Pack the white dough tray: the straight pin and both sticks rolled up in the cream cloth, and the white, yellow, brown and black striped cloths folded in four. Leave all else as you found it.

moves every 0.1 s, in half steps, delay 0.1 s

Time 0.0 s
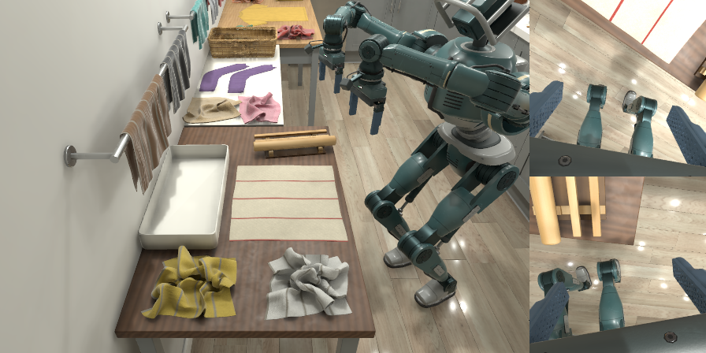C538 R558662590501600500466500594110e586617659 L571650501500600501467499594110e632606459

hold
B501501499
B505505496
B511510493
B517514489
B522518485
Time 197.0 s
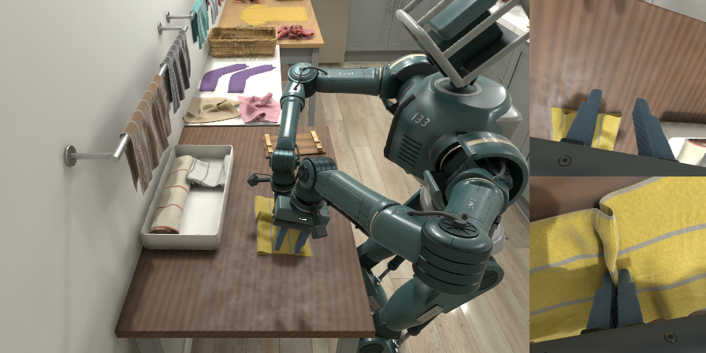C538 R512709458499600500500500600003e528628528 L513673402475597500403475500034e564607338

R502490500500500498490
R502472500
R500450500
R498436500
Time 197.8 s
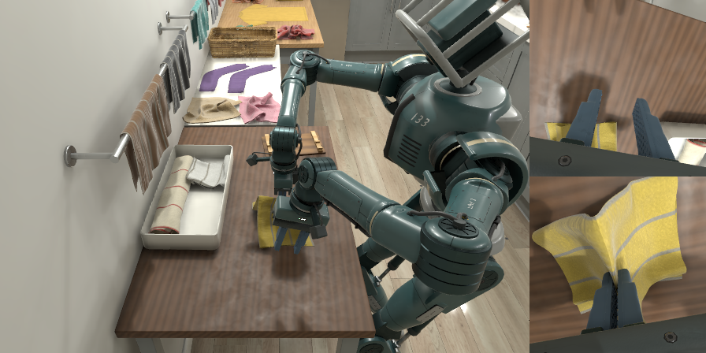C538 R512688458499600500504500600003e529617530 L513673402475597500403475499034e564607338

R490432501500516502500e507460504 Le502494500
R488432501499518502500
R484442504498524507500
R483452504496530509500
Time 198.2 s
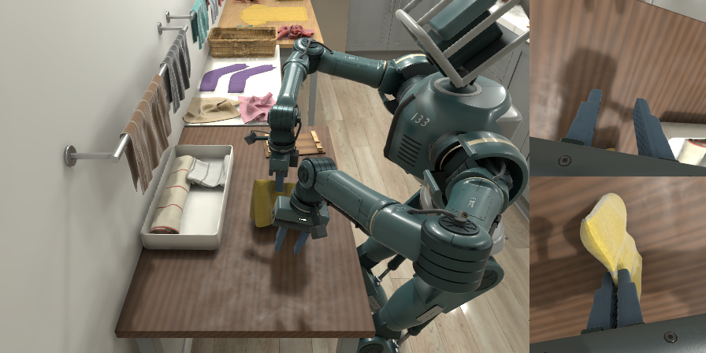C538 R509674458496600499518501598003e531609531 L513673402475597500403475500034e564606339

R480458503496534509500
R476462502496534509500
R472466503494534510500
R470470503494534510500
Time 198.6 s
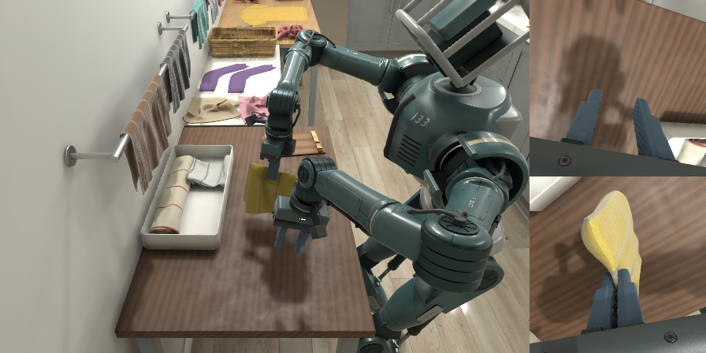C538 R504666459489599498542506591003e532604532 L513673402475597500403475499034e564606339

R468470502495534512500
R466474502495534512500
R466478502494534510500 L500500498
R464482503494534510500
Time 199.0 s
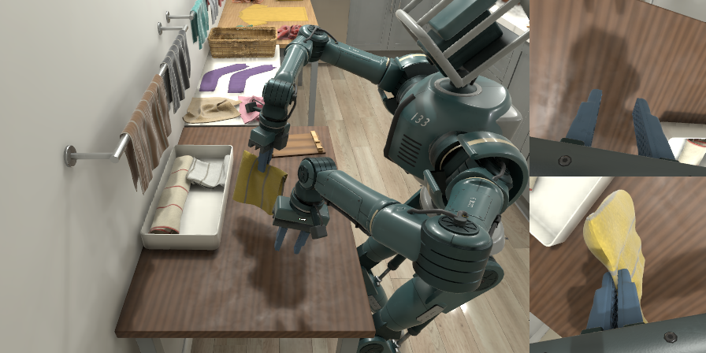C538 R497660460480598498563514577003e533601532 L513673402475597500403475500034e564606339

R464486503495534512500
R462490505493534512500
R462494505491532513500
R462496505487530514500e502492501
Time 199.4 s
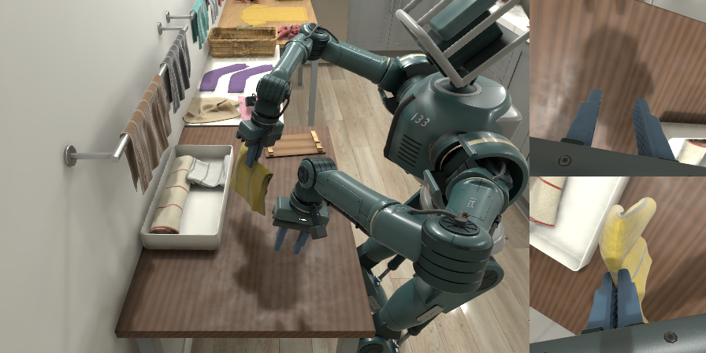C538 R489658461472596499578523558003e533600531 L513673402475597500403475499034e564607338

R462496503485530516500
R462496503485530516500
R460498504487530516500
R458498504487530516500
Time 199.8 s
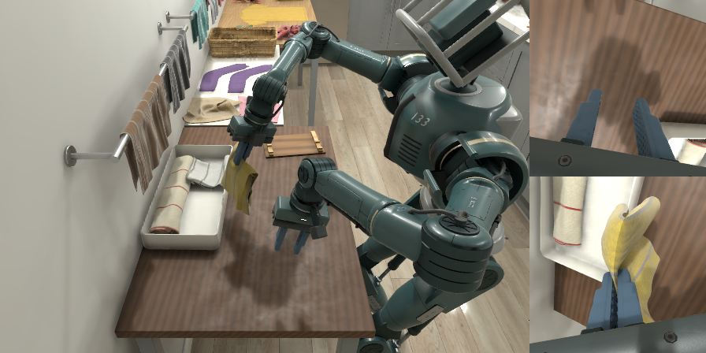C538 R480657461461592497585537537003e533599532 L513673402475597500403475499034e564606338

R457498503485528516500
R458498504485528516500
R456498505487530516500
R456498505487528516500
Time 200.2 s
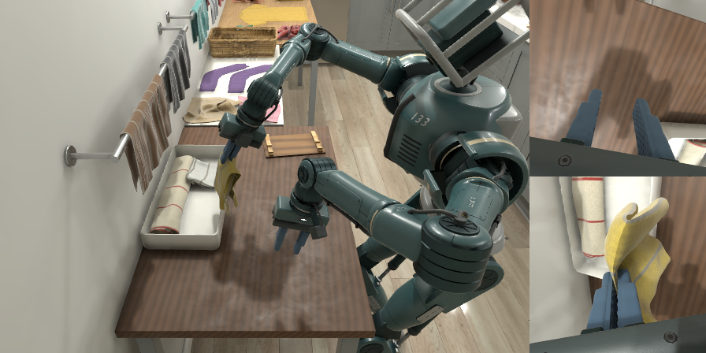C538 R471657462450587498586550514003e533601530 L513673402475597500403475499034e564606338

R466500502489522513500
R478500502494514508500
R488500501497508505500
hold
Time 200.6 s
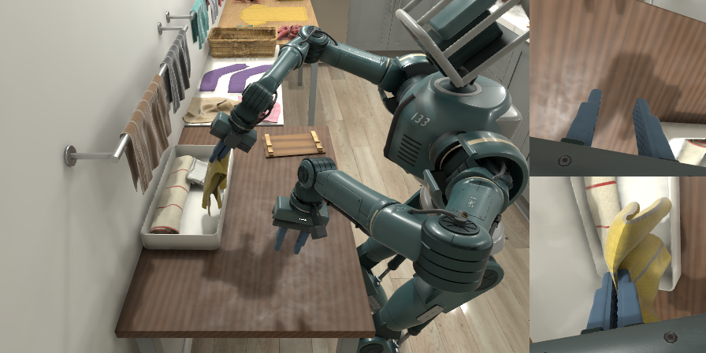C538 R466657463444583500583556501003e532602529 L513673402475597500403475499034e564606338

hold
hold
hold
R485502500500500506500
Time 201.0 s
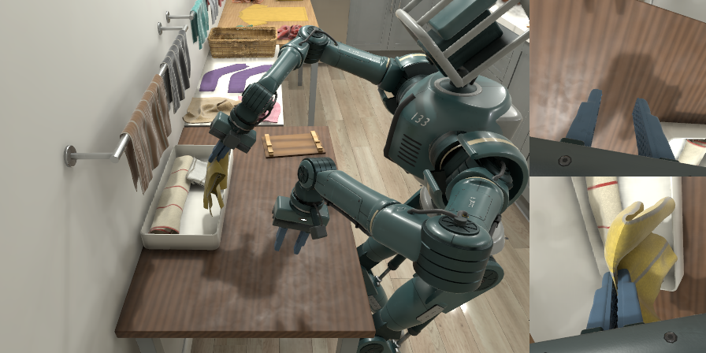C538 R465657463443582500582557500003e532602529 L513673402475597500403475499034e564606338

R465506501500500516500
R447510501500500525500
R436510500500500531500
R430514499501500535500
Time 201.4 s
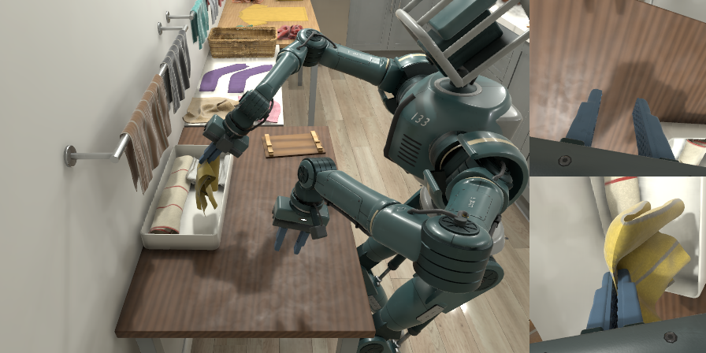C538 R455658463431573500573569500003e531604527 L513673402475597500403475499034e564606338

R429516497501500535500
R430516499500500531500
R430516501499500527500
R432516501499500527500
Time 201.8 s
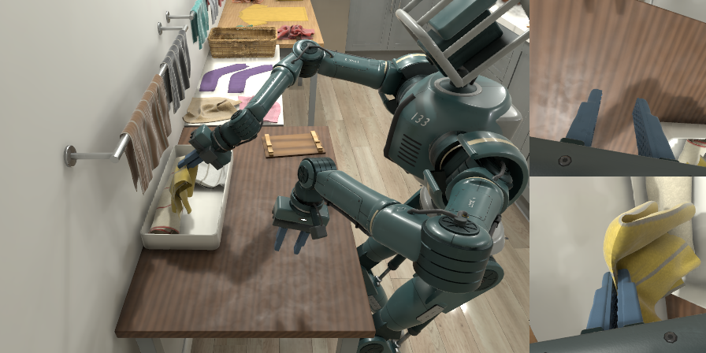C538 R438662463416554500554584500003e529612522 L513673402475597500403475499034e564606338

R436518500500500525500
R450514498501500518500
R467510500499500513500
R484504500500500508500
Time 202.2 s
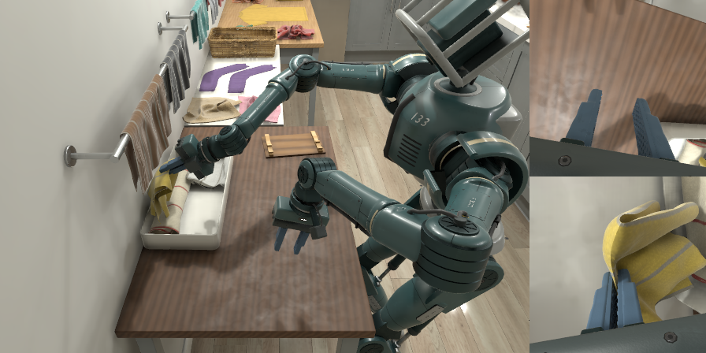C538 R429665462410544500544590500003e527619516 L513673402475597500403475499034e564606338

hold
hold
hold
hold
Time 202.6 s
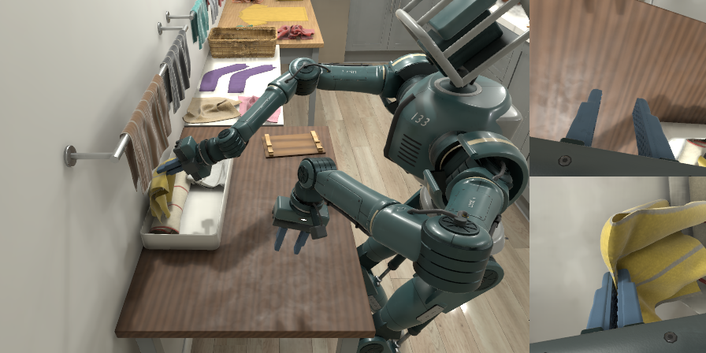C538 R429665462409542500542591500003e527620516 L513673402475597500403475500034e564606338

hold
hold
hold
hold
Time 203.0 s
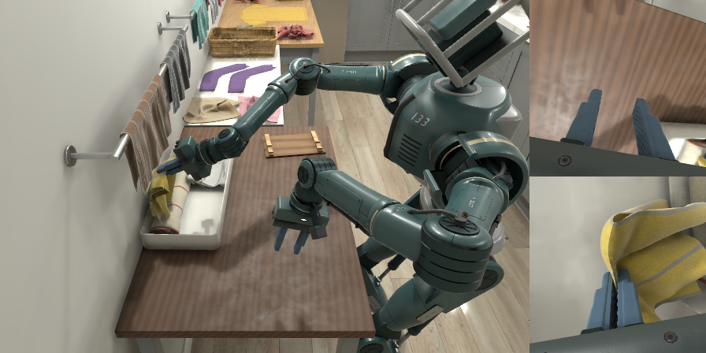C538 R429665462409542500542591500003e527620516 L513673402475597500403475499034e564606338

hold
hold
hold
hold
